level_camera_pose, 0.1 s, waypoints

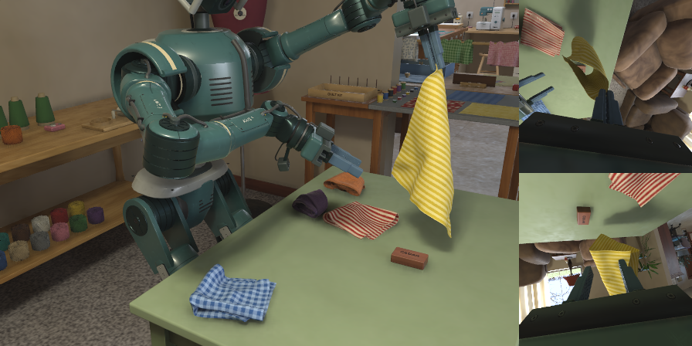R 199 366 1001, 86 49 -11, 13 1 99, 47. L 351 152 1004, 28 93 -23, 78 -37 -51, 2. Base. Camera 1362, -1 35 94, 100 2 0
R550592500586549489513501599047 L588538501528593477578463449002 B500500500

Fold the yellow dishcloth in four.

R556593505583547471533501594047 L590538499532593482586463464000 B500499500
